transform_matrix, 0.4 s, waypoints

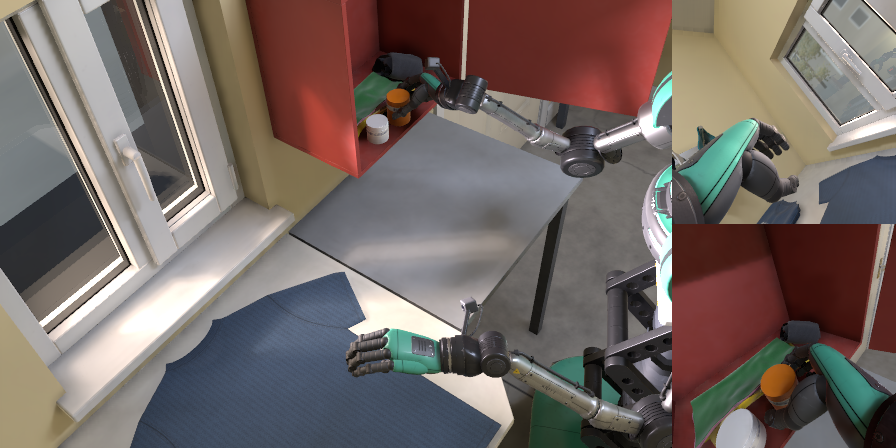R 644 -281 1141, 78 8 -62, 11 -99 1, 67, tips 15 5 125, 21 88 126, 4 88 125, -13 88 122, -27 88 110. L 574 381 1099, 75 16 -64, -62 -13 -77, 40, tips 15 -20 124, 21 -74 125, 4 -74 125, -12 -74 121, -27 -77 109. Base. Camera 358 1006 2169, 24 -64 -73, -96 -25 -9
right matrix: 0.611 0.109 0.784 0.644 0.074 -0.994 0.081 -0.281 0.788 0.009 -0.616 1.141; gripper: 0.067; thumb: 0.015 0.005 0.125; index: 0.021 0.088 0.126; middle: 0.004 0.088 0.125; ring: -0.013 0.088 0.122; little: -0.027 0.088 0.110
left matrix: 0.204 -0.625 0.754 0.574 -0.979 -0.132 0.156 0.381 0.003 -0.770 -0.639 1.099; gripper: 0.040; thumb: 0.015 -0.020 0.124; index: 0.021 -0.074 0.125; middle: 0.004 -0.074 0.125; ring: -0.012 -0.074 0.121; little: -0.027 -0.077 0.109
base: 0.000 0.000 0.000

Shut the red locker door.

right matrix: 0.611 0.110 0.784 0.642 0.074 -0.994 0.081 -0.282 0.788 0.008 -0.616 1.143; gripper: 0.079; thumb: 0.015 0.000 0.125; index: 0.021 0.094 0.126; middle: 0.004 0.094 0.125; ring: -0.013 0.094 0.122; little: -0.027 0.096 0.107
left matrix: 0.204 -0.629 0.751 0.574 -0.979 -0.129 0.158 0.381 -0.003 -0.767 -0.642 1.098; gripper: 0.039; thumb: 0.015 -0.019 0.124; middle: 0.004 -0.075 0.125; little: -0.027 -0.076 0.109
